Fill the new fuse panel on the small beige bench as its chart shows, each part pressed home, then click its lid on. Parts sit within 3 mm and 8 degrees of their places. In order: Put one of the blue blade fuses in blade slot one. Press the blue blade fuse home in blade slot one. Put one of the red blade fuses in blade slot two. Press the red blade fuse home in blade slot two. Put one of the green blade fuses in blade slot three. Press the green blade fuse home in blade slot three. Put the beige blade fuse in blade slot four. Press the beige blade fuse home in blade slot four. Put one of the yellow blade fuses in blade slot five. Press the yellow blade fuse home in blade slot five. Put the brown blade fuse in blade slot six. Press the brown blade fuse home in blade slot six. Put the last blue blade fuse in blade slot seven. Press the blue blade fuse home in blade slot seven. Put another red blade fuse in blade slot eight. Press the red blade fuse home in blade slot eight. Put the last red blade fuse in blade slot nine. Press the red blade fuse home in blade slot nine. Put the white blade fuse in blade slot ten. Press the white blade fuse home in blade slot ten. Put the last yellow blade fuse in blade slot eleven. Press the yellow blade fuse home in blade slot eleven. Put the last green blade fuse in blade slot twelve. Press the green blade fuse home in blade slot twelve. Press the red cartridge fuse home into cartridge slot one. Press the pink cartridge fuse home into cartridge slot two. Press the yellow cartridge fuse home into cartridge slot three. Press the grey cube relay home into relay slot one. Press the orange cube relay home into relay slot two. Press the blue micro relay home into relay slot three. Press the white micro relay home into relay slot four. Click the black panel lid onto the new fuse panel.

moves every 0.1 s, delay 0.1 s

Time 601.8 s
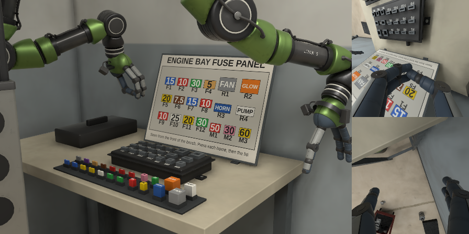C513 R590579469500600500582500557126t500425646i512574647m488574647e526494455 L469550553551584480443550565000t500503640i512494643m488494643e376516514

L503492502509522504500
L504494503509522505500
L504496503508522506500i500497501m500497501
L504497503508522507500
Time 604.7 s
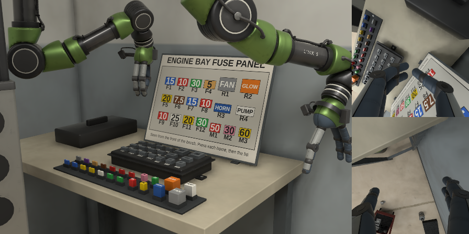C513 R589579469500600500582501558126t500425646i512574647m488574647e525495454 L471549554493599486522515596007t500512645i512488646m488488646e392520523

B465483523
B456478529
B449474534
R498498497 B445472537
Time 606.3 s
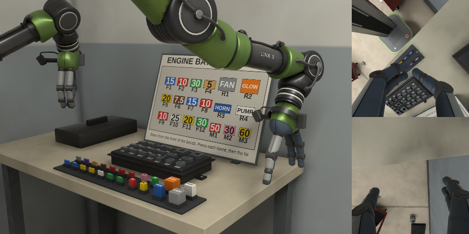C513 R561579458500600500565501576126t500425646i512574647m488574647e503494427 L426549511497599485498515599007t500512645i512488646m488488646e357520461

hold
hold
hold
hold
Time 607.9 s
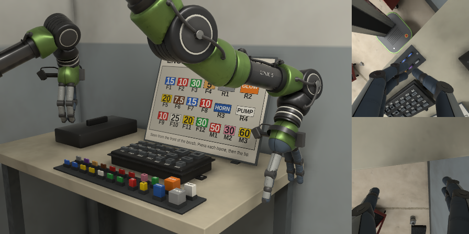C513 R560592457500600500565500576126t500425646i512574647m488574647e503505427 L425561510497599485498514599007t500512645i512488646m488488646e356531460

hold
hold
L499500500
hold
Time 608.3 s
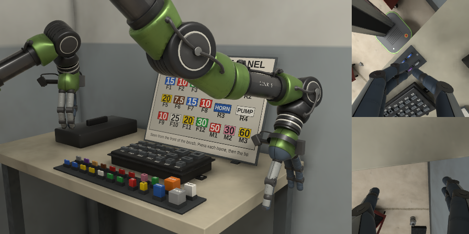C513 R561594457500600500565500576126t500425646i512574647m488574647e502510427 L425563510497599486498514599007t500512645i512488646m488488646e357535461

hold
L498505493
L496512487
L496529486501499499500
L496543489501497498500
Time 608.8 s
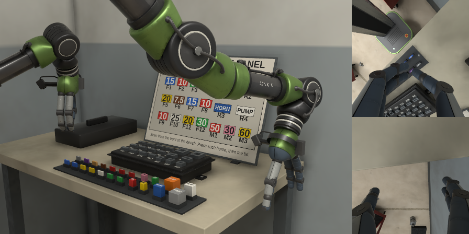C513 R561594457500600500565500576126t500425646i512574647m488574647e502510427 L425566507497599486498514599007t500512645i512488646m488488646e355535460

L497548494502496497500
L498543497502496496500
L498530499501497497500
L499518500
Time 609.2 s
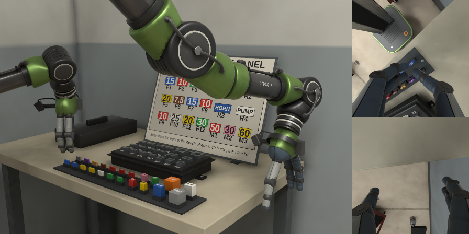C513 R560594457500600500565500576126t500425646i512574647m488574647e502510427 L424581505501599487494513599007t500512645i512488646m488488646e348534457

L499509500
hold
hold
hold
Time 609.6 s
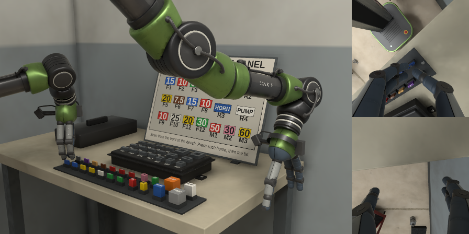C513 R561594457500600500565500576126t500425646i512574647m488574647e502510427 L424584505501599487493513599007t500512645i512488646m488488646e348534457

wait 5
L499502499
L499505499
L499508499501500500500
L499508499
L499507499
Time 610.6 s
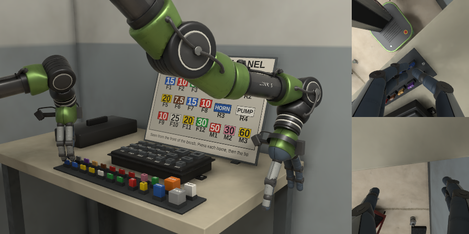C513 R561594457500600500565500576126t500425646i512574647m488574647e502510427 L424586505501599488493512599007t500512645i512488646m488488646e347534457

L499505500
hold
Lm500498501
L499501499
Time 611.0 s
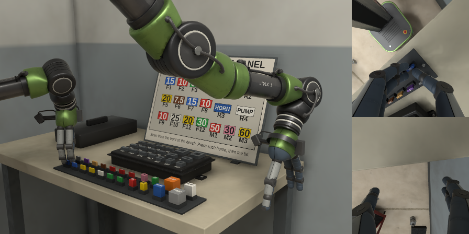C513 R560594457500600500565500576126t500425646i512574647m488574647e502510427 L424587505501599488493512599006t500512645i512488646m488490646e347534457

Lt500497500i500504500m500501501
Lt500496500i500505500m500503501
hold
Lt500496500i500505500m500504500
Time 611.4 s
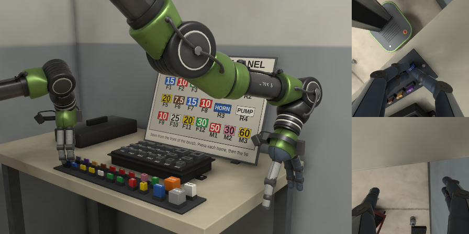C513 R560594457500600500565500576126t500425646i512574647m488574647e502510427 L424587505501599488493512599002t500510645i512491647m488492646e347534457

Lt500499500i500501500m500500499
Lt500497498i500503498m500502498
Lt500494497i500505497m500503498
Li500506497
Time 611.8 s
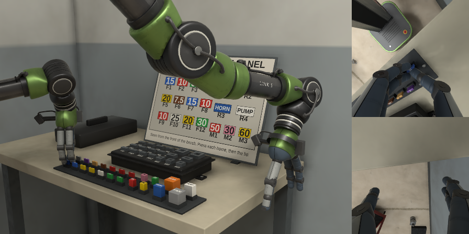C513 R561594457500600500565500576126t500425646i512574647m488574647e502510427 L424588505501599488493512599000t500508645i512492647m488494645e347534457

hold
Lm500502500
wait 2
L499489500t500489495i500511495m500507497
L500477500t500481489i500518491m500514493
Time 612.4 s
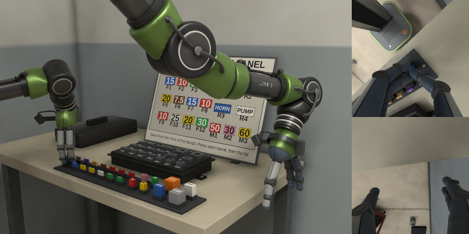C513 R561594457500600500565500576126t500425646i512574647m488574647e502510427 L424587505501599488493512599000t500507644i512493646m488496645e347534457

L506464503t500477485i500522488m500517490
L515459507t500478486i500523488m500516491
L530467514499499501500
L545479521498498502500t500480488i500524487
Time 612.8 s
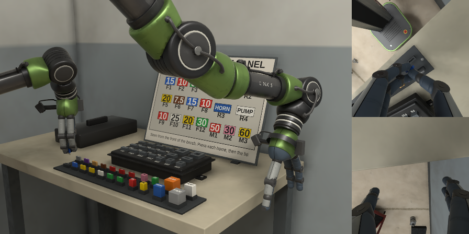C513 R560594457500600500565500576126t500425646i512574647m488574647e502510427 L427576507502599488493512599000t500504642i512493646m488500643e353535460

R499499500 L555490526497497503500
L560496529496496503500
L562498530496496503500
L562498530496496502500
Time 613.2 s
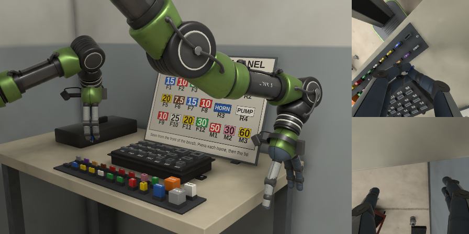C513 R561594457500600500565500576126t500425646i512574647m488574647e502510427 L446573516499599485489515598000t500504643i512493646m488500643e376534471

L562498529497496502500
L560499529497496502500
L552502525497496502500
L541506520497496502500
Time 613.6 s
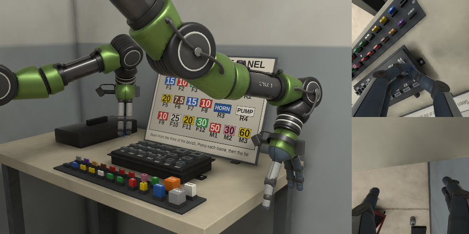C513 R561594457500600500565500576126t500425646i512574647m488574647e502510427 L466573526496598480484519597000t500504643i512493646m488500643e397527482

L525508512
L512508506
L503505502
hold
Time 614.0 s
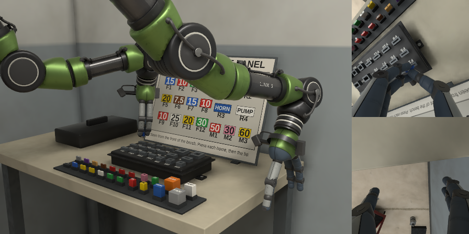C513 R561594457500600500565500576126t500425646i512574647m488574647e502510427 L475576530495597478481521596000t500504643i512493646m488500643e404523486

hold
hold
L499500500
Lt500481489i500525486
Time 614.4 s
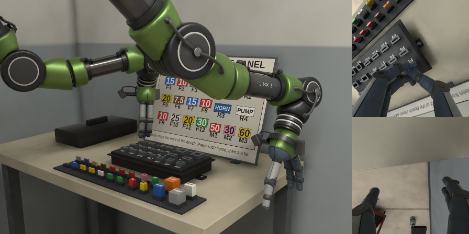C513 R561594457500600500565500576126t500425646i512574647m488574647e502510427 L475576530495597478481521596000t500504643i512493646m488500643e405523486

hold
hold
L497501500
L497503500499500500500
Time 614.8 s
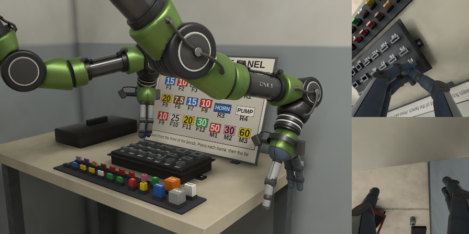C513 R561594457500600500565500576126t500425646i512574647m488574647e502510427 L475576530495597478481521596000t500504643i512493646m488500643e404523486

L497504500
L498504500
hold
L498502500
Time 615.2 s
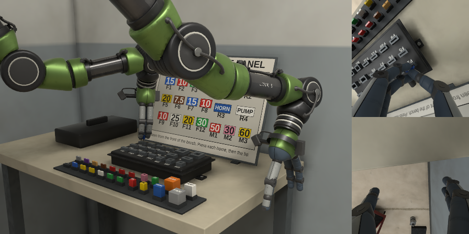C513 R561594457500600500565500576126t500425646i512574647m488574647e502510427 L475578530495597477481522596000t500504643i512493646m488500643e404523486

L498503500
L498505500
L498507500
L498508500
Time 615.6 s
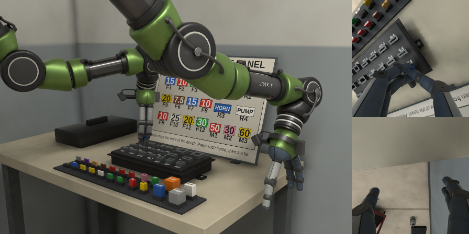C513 R560594457500600500565500576126t500425646i512574647m488574647e502510427 L475578530495597477481522596000t500504643i512493646m488500643e404523486

L498508500
L497508500
L497509500t500482491i500525485
L498509499
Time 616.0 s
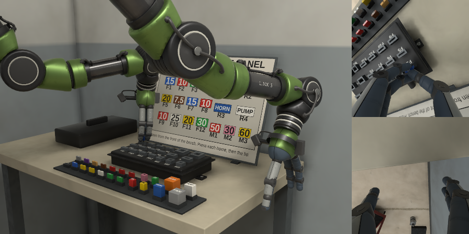C513 R560594457500600500565500576126t500425646i512574647m488574647e502510427 L475579530495597477481522596000t500503642i512493646m488500643e404523486

L498509499
L497509499t500480487i500522489
L497509499
L497510499
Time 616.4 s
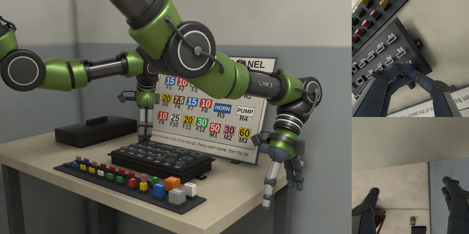C513 R560594457500600500565500576126t500425646i512574647m488574647e502510427 L475580530495597477481522596000t500502641i512493646m488500643e404523486

hold
L498508499
L498504499
L498500499
hold
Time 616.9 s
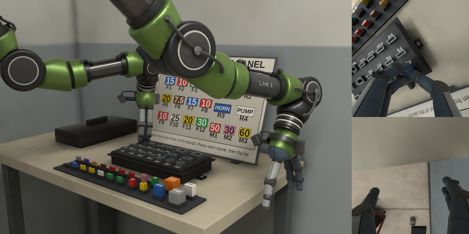C513 R560594457500600500565500576126t500425646i512574647m488574647e502510427 L475580530495597477481522596000t500502641i512492646m488500643e404523486

L499500499
hold
hold
L499500499t500490495i500512495m500507496
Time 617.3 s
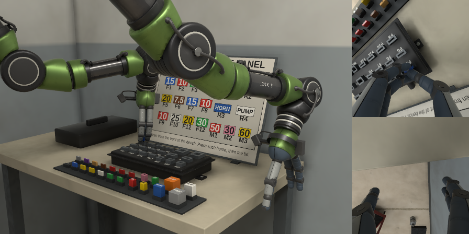C513 R561594457500600500565500576126t500425646i512574647m488574647e502510427 L475580530495597477481522596000t500502641i512492646m488500643e404523486

Lt500499500i500501500m500501500
Lt500501500i500499500m500499500
Lt500502500i500497500m500498500
Lt500503499i500496499m500497499
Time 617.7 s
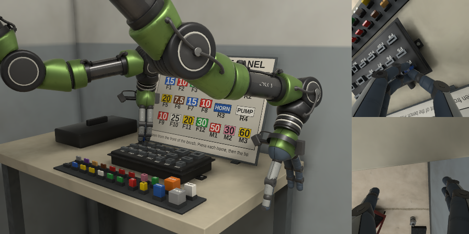C513 R561594457500600500565500576126t500425646i512574647m488574647e502510427 L475579530495597477481522596000t500504642i512490647m488498644e404523486

Lt500502499
hold
Lm500498501
L498497500
L498494500t500504502m500494502
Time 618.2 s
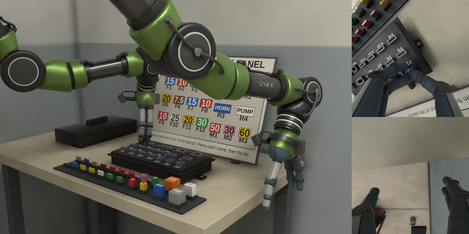C513 R561594457500600500565500576126t500425646i512574647m488574647e502510427 L475580530495597477481522596000t500506641i512487646m488496644e404524486

L498492500501503500500t500506503m500493502
L498491499502508499500t500506503m500493502
L498491499503514498500t500505503m500495502
L498493499504518496500
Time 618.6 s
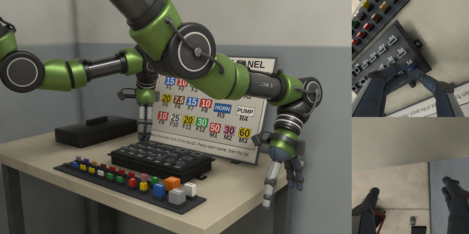C513 R561594457500600500565500576126t500425646i512574647m488574647e502510427 L475577530494597478486521597006t500511644i512487646m488489645e404524485

L498495498505521496500t500502501m500498501
L497497498505522496500
L498497498505523496500t500501500
L497497498505524496500m500499500
